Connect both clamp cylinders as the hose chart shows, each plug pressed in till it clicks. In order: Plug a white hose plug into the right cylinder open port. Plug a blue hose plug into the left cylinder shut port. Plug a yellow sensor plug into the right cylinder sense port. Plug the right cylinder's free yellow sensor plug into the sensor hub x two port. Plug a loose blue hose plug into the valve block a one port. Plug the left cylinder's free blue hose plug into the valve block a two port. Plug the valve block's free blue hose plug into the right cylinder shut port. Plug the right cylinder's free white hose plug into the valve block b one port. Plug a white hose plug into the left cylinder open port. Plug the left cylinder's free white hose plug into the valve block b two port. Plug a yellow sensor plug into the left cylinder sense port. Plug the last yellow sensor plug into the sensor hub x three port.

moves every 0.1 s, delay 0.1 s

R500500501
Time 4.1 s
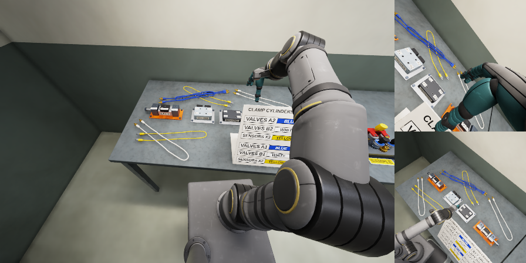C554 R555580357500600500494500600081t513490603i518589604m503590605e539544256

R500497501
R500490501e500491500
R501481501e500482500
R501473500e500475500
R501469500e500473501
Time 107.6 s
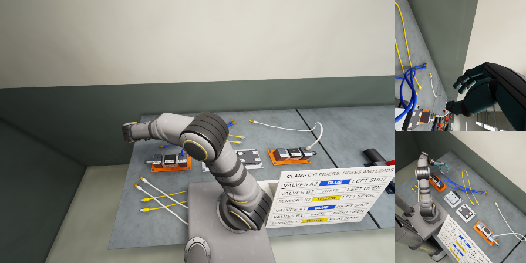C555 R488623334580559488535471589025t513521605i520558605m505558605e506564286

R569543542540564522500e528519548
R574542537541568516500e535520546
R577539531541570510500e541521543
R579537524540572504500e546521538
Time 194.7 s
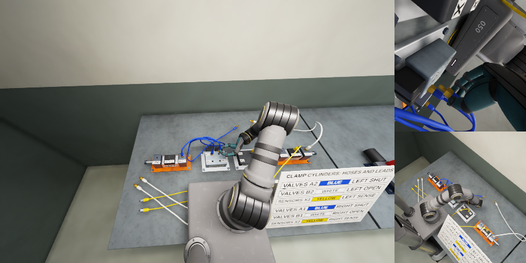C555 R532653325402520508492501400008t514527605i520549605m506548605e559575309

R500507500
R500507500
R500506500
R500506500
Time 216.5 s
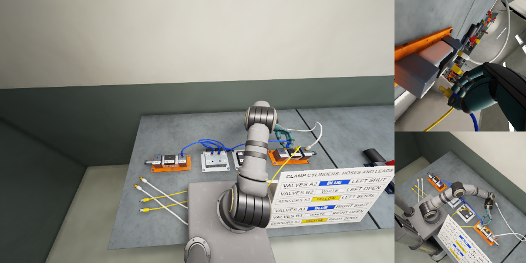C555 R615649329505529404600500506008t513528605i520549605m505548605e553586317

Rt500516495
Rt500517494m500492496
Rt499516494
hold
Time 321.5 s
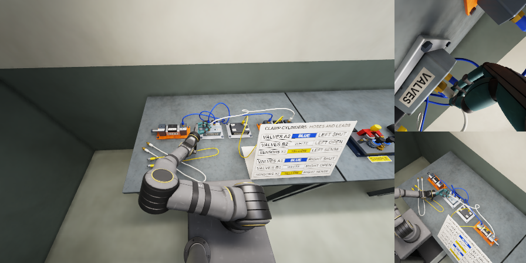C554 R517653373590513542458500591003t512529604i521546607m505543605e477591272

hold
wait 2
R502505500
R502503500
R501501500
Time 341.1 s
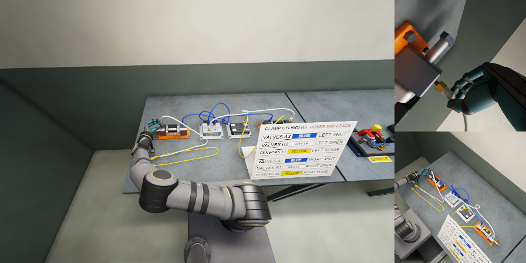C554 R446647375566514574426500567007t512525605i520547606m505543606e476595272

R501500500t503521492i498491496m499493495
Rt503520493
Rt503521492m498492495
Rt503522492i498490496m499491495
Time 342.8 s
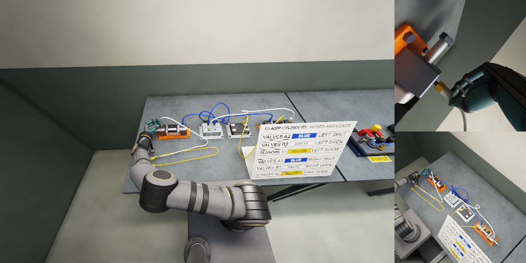C554 R445647375566514574426499567003t512528605i519545606m505542605e475595273

R501508501
hold
R502508501
hold
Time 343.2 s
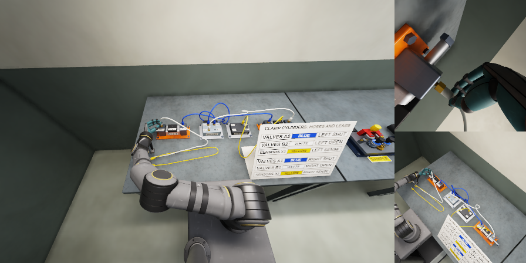C554 R445648376566513574426499567003t512528605i519545605m505542606e475596273

hold
hold
R501508501
R501509501
R501510501
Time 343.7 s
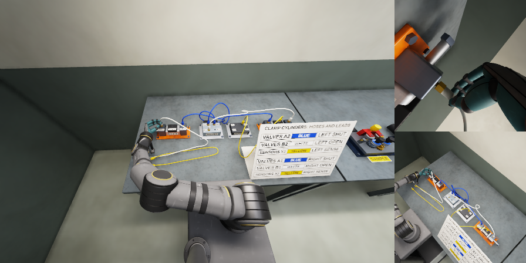C554 R445648376566513574426499567003t511528605i519545605m505542606e475596273

R501510501
R501508502
hold
hold
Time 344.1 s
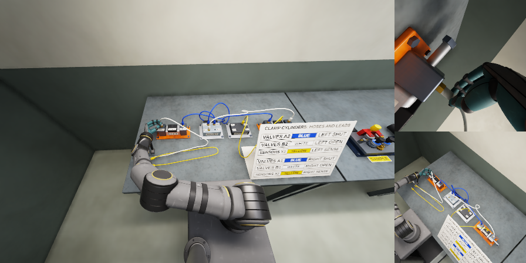C554 R445649376566513574426499567003t511528605i519545605m505542606e475597274

hold
hold
hold
hold
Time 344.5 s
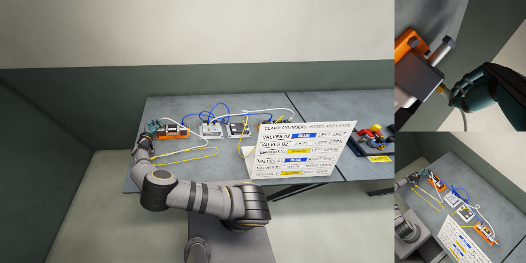C554 R445649376566513574426499567003t511528605i519545605m505542606e475597274

hold
hold
R502505501
R502503501
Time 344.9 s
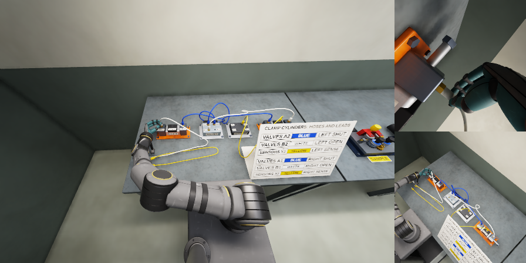C554 R445649376566513574426499567003t511528605i519545605m505542606e475597274

R502501501
R502500501
R502499501
R502499501
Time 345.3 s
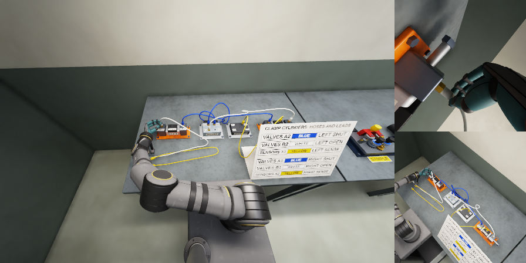C554 R445649375566514574426500567003t512528605i519545605m505542606e475596273

hold
hold
Rt507540477i496480490
hold
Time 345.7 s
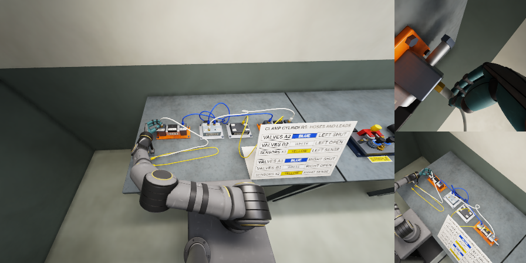C554 R446647374566514574426500567002t512528605i519544605m505542606e476595271

Ri496481490m498481487
Rt504529486i498489494m499490492
R501500500t502508497i500504499m500505498
Rt501494499i500513500m500514499
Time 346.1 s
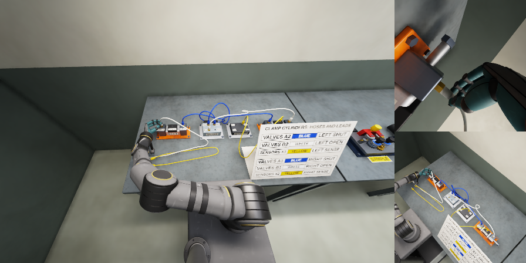C554 R446647374566514574426500567003t512528605i520546606m505543606e476595271

Rt501491500i500512500m500515500
R499501500t501490500i500510500
R499500498t500495501i500503500m500505501
R497499495t500499500
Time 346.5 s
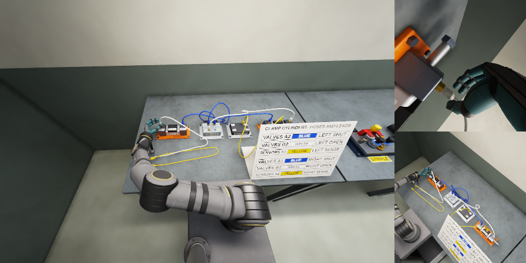C554 R445649375566514574426500567025t513521604i520558605m505558605e476596273

R493496492m500499500
R488492487t500501500
R485486483
R485479483
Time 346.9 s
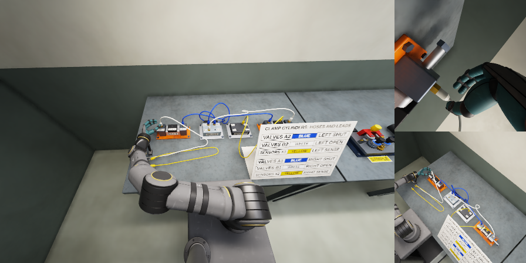C554 R442647372566514574426500567025t513521604i520558605m505558605e476595272

R488474485
R491475490
R495479494
R498487498
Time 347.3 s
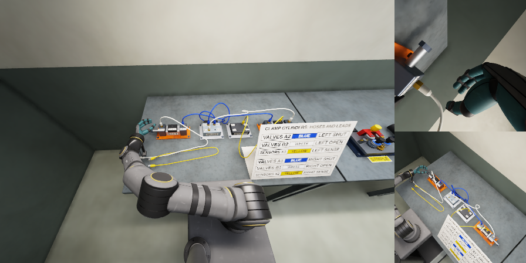C554 R438640367566514574426500567024t513521604i520558605m505558605e477591270

hold
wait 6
R502499501
hold
hold
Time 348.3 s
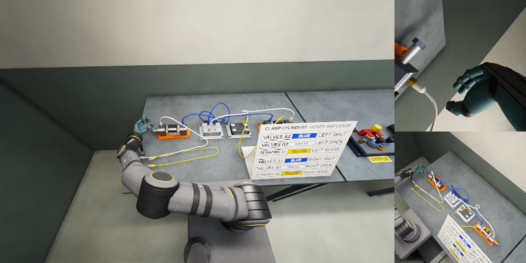C554 R438638367566514574426500567024t513521604i520558605m505558605e477589269

hold
B498500500
B489500500
B474500499
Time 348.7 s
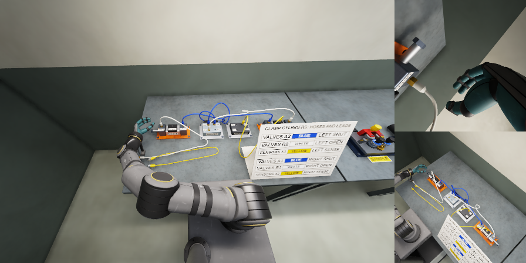C554 R438638367566514574426500567024t513521604i520558605m505558605e477589269

B460500498
B455500498
B461500499
B475500500
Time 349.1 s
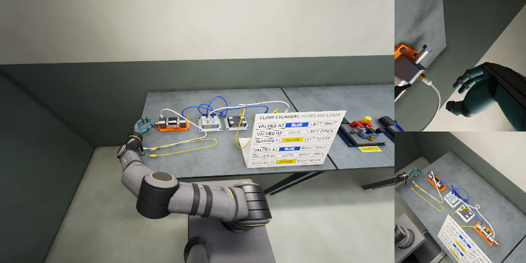C555 R437642360566514574425500566024t513521604i520558605m505558605e477594265

hold
hold
hold
hold
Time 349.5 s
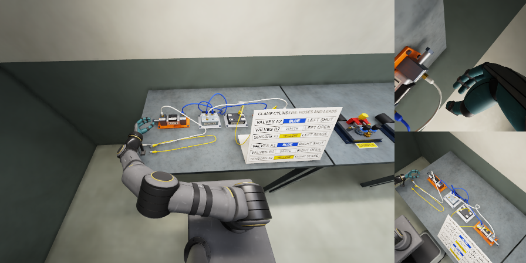C554 R436637365567514573427500568024t513521604i520558605m505558605e474589267

hold
hold
hold
R500500499498502506500
R498501497495503512500
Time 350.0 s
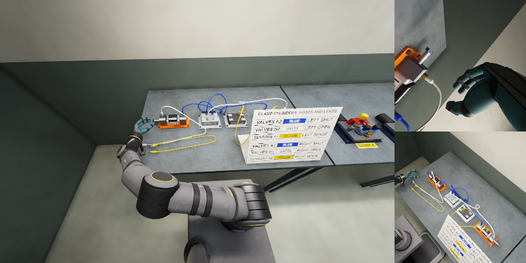C554 R436637364567514573427500568024t513521604i520558605m505558605e474589266

R496502496492506520500
R495503495489507526500
R494504494488509531500
R494504493487509532500
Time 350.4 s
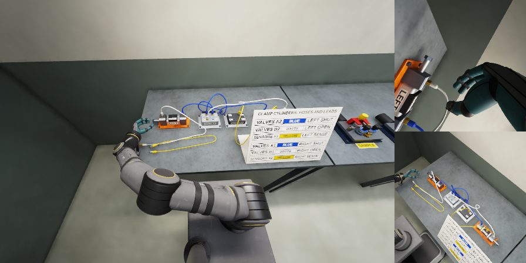C554 R434639363566535566432490573024t513521604i520558605m505558605e475586268

R494505493487509533500
R495505493487509533500
R495505493487509533500
R496505493486510533500
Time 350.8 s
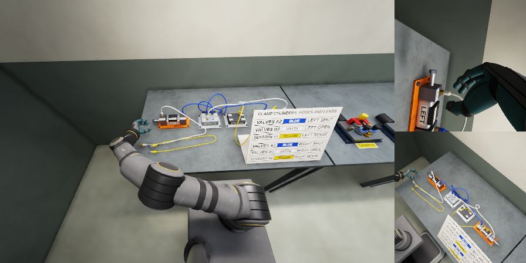C554 R432641360555563555444479580024t513521604i520558605m505558605e478581270

R496506493486510533500
R495508492486509533500
R495510492487509532500
R495513491487509532500
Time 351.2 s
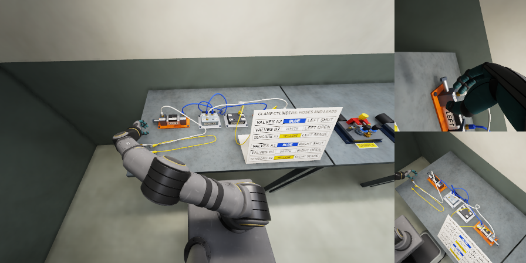C554 R429645357529588537464474590024t513521604i520558605m505558605e481575271

R494516491487509532500
R494519490487509533500
R494521489487509533500
R494522489487509532500
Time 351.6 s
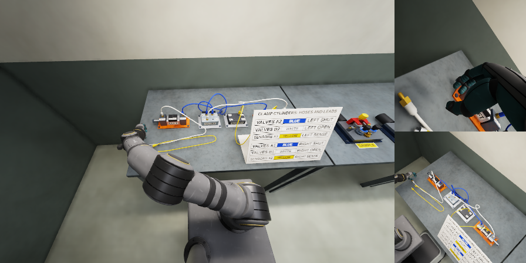C554 R426651353497597523483477596024t513521604i520558605m505558605e483572271

R494520489488508528500
R496516492490507523500
R498510495
R499504498497502508500
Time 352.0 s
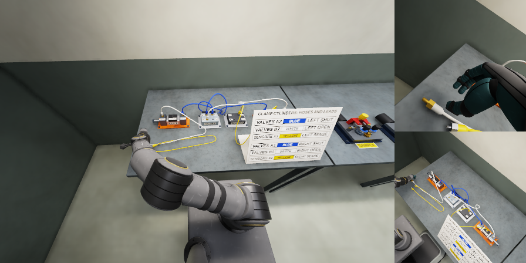C554 R423657349469594512497487599024t513521604i520558605m505558605e483573269

hold
hold
hold
hold
R499507500
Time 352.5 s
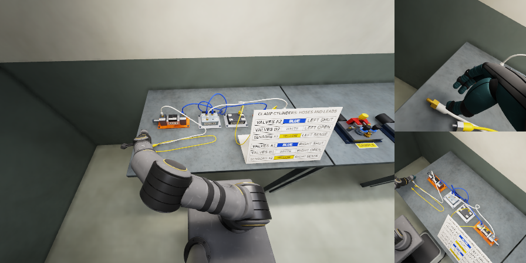C554 R422658349465593511499488599024t513521604i520558605m505558605e482573268

R496514500
R493523501
R492527501
R494527501
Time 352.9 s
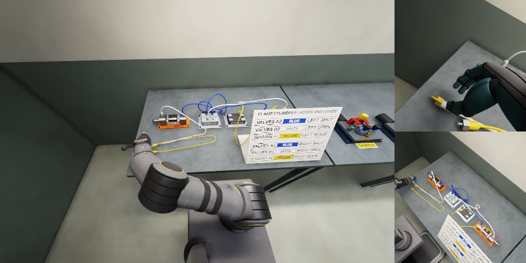C554 R421661349465593511499488599024t513521604i520558605m505558605e480576268

R496523501
R498517501
R500512501
R500507500
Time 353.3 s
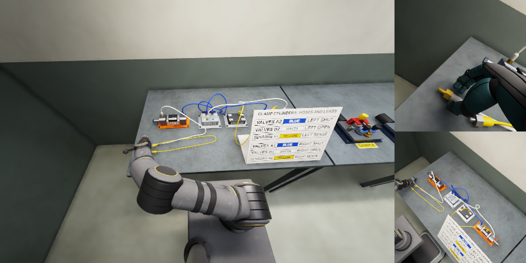C554 R419669349465593511499488599024t513521604i520558605m505558605e476583268

hold
hold
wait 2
Rt499503500i500495500m500495500
hold
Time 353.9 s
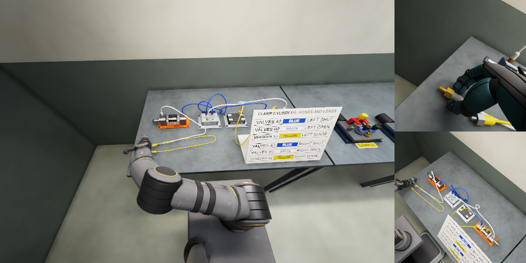C554 R419670349465593511499488599023t513522604i520558605m505558605e476584268

Ri500494500m500495500
R501503502t499503501i500494500m500495500
R501503502i500494500m500495500
Rt499503500i500494500m500495500
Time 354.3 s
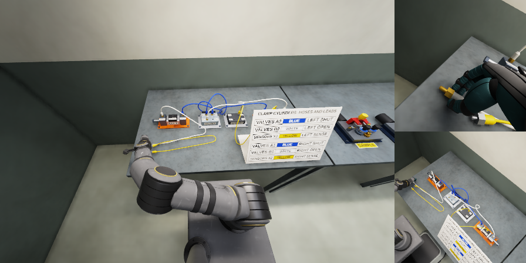C554 R419670349465593511499488599015t514525604i520552606m505552605e476584268

Rt499501500i500498500m500494500
Rt500507498i499497499m500498499
Rt500516495i498493497m500495497
Rt501524491i498490496m499492495
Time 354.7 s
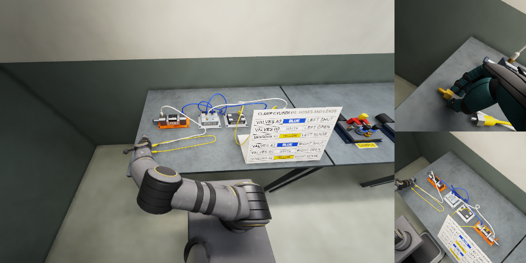C554 R419670349465593511499488599011t514524605i521548606m505548606e476584268

Rt501524490i498489495m499490494
Ri498488495m499490495
Rt502523491
hold
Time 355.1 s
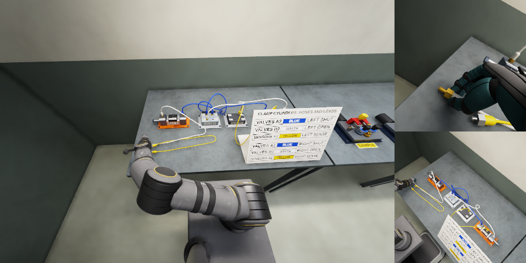C554 R419670349465593511499488599008t514527604i521548605m505548605e476584268

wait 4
R501501501
R501498501
R501492501
R501485500
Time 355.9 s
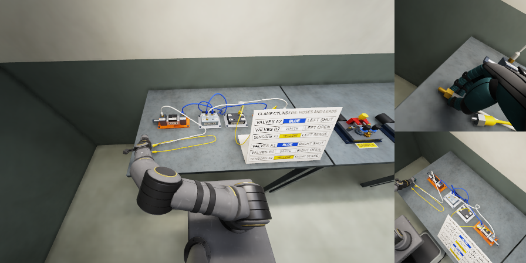C554 R419670349465593511499488599008t514527604i522547605m505548605e476584268

R502477501501497499500t501516495i497492497m499493497
R504470502503493499500
R509460505507486498500
R515450507511479497500
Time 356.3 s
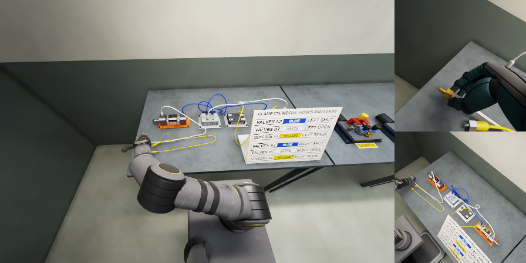C554 R419663350466593511495486599008t513527605i521548605m505549605e478579268

R525444509514474495500
R535443511516471493500t502519493i497490496m500492496
R544449511517471492500t503521492i497489496m500491496e522473488
R552457512518471492500t503523491i497488495m500490495e518480488
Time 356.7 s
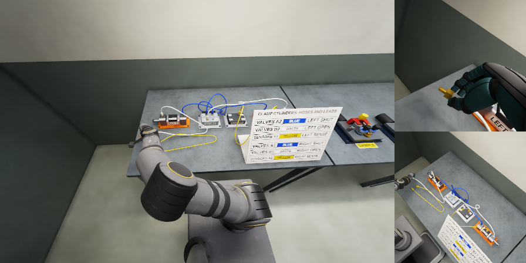C554 R427645353467593516466472590008t513527605i520548605m505548605e485569265

R558466512518474492500e513487491
R563474512519476493500e509491496
R566482513520480493500e505495502
R568488513521483493500e500500507
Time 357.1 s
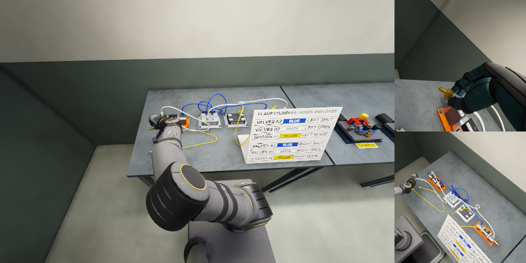C554 R443635356469592525441461571008t514527605i520548605m506548605e490564261

R569494514521486493500e496504512
R570499514522489492500e492508517
R570504514522491490500e489512522
R569507515523493488500e488516527
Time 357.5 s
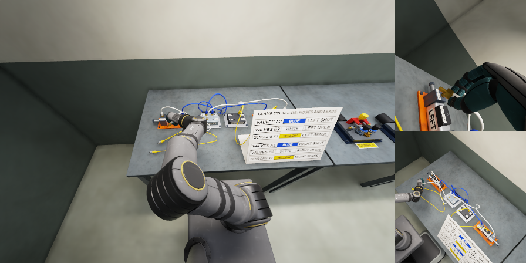C554 R468632361471586543426452547008t514527605i520548605m506548605e489564264

R567511516523495485500e487520532
R566514517524496483500t502516494i499491497m499493497e487524536
R565516518524497481500e489528540
R565519519523497479500e491533544
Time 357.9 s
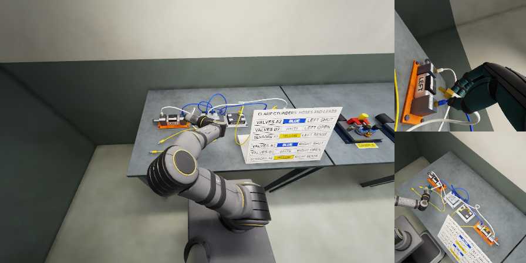C554 R490635366482576563415455529008t514527605i520548606m506548605e485570274

R563521521523497477500e494537547
R561523524523497475500e499541550
R557524529524496474500e503545550
R553526534524495473500
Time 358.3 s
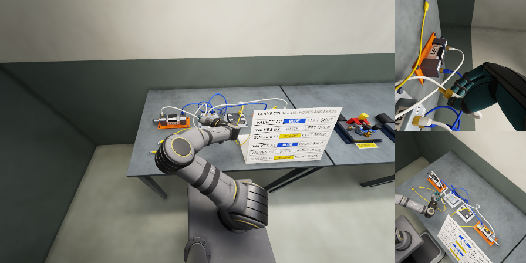C554 R510642374497559580405473516008t514527604i521548606m506549605e483581289

R542523534522495476500
R527517529518496483500
R514511523513497489500t502519493i497490496m499491495
R507507517509498493500t502517494i498491496m499492496
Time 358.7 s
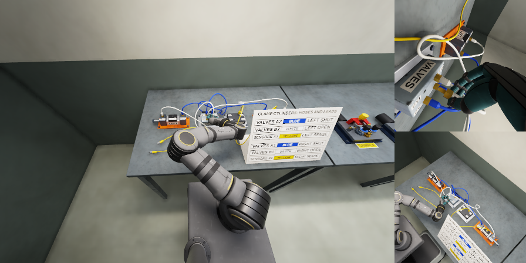C554 R523648384504539592400495507008t514527604i521548606m506548605e486595303

R504504512506498495500
R502502507m499493497
R501501503i498492497
hold
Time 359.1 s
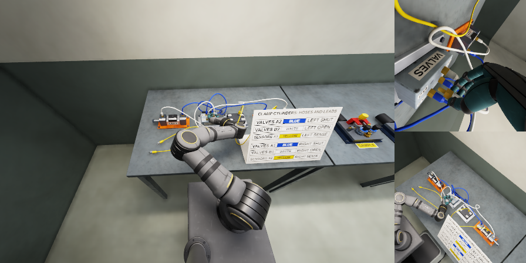C554 R524649388504532595400500504008t514527604i521547605m506548605e488599306

hold
R500502501500500502500
R500505501500500503500
R499507501499500504500
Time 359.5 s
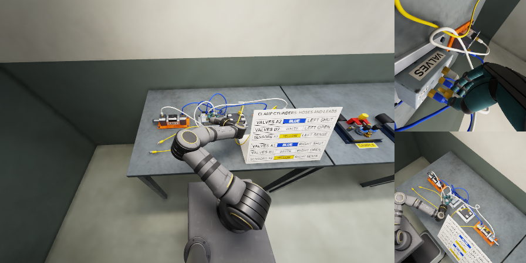C554 R524649388504532595400499504008t514527604i521548605m506548605e488600307

R500507501
R500507500
R500507500
R500506500
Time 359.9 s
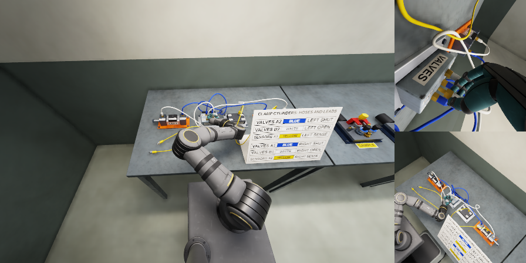C554 R524652388503533594400497504008t514527604i521548605m506548605e489600308

R501506500
R501507500
R501507500
R501508501i497491497m499492496
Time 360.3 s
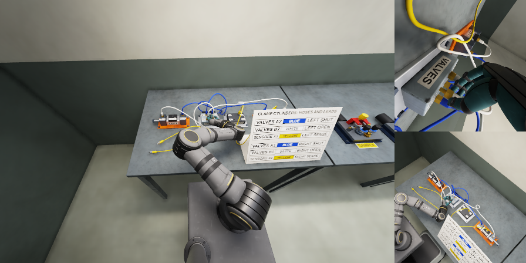C554 R524654388503533594400496504008t513527604i521548605m506549605e489601308

R501508502t503520492i497490496m499491495
Rt505522491i497489495m499490494
Rt505523491i498488495m499489495
R501503501
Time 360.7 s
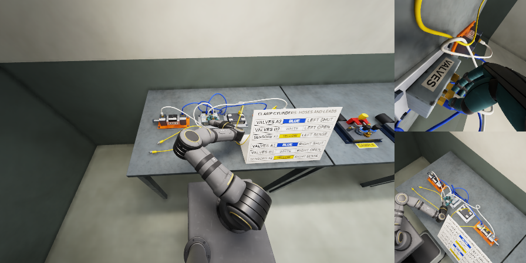C554 R524655389503533594400496504008t512527604i519547605m505548605e490602309

Rm500490495
hold
hold
Rt504517494i498492497m500493496
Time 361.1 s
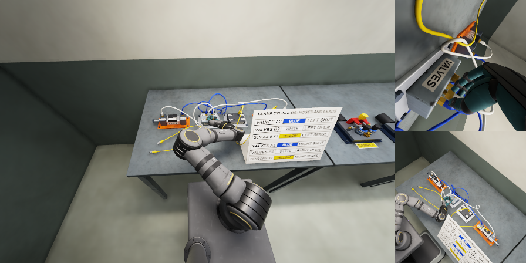C554 R524655389503533594400496504008t512527604i520547605m505548605e490602309

R501502502t501505499i499498499m499498499
R501501501t500499500i500501500m499500500
R501498501501500500500t500499500i500501500m499501500
R501493501506500499500t501498500i500502500m500502500
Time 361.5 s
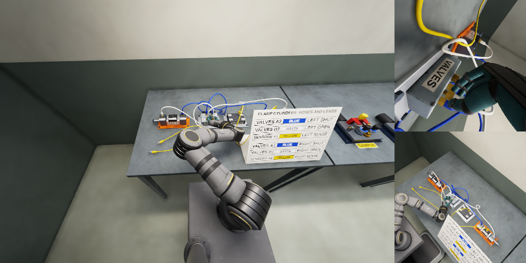C554 R524656388503533594400496504011t511525605i520548605m505549605e490602309

R501488502512499498500t501498500i500502500m500503500e498504499
R500487502515499497500t500497500i500503500m500503500e498507499
R500489503515499497500
R500493502511499498500t500500499i500503500m500502500
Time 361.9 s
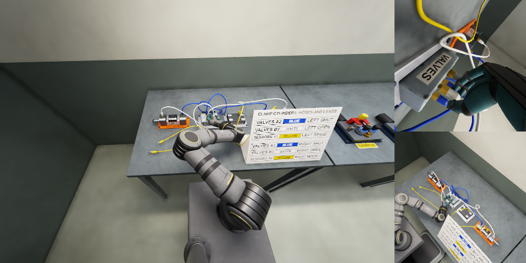C554 R524653389503523597400498503015t512523605i520551605m505552605e489603308

Rt501501500
Rt501502500m501502500
Rm501502500
hold
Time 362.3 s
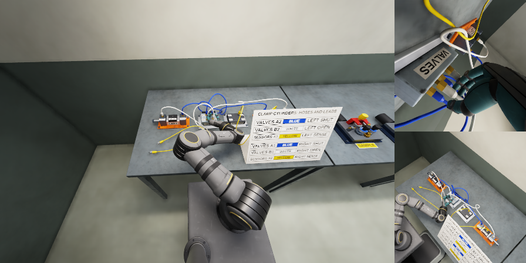C554 R524651389502514599400500502017t512523604i520553605m505553605e489604309

Rm501503501
hold
hold
R500501500
hold
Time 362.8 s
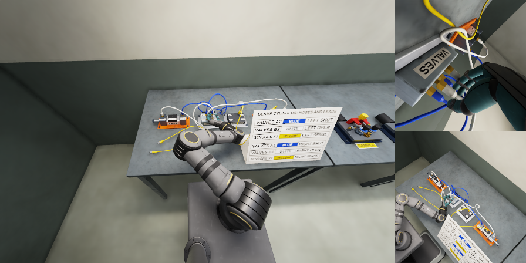C554 R524651389502514599400499502017t513524604i520554605m506554605e489604309

Rm500502500
R500500500
hold
Rm500502501
hold
R500500500t500505500i500495500m500496501
R500500499m500495500
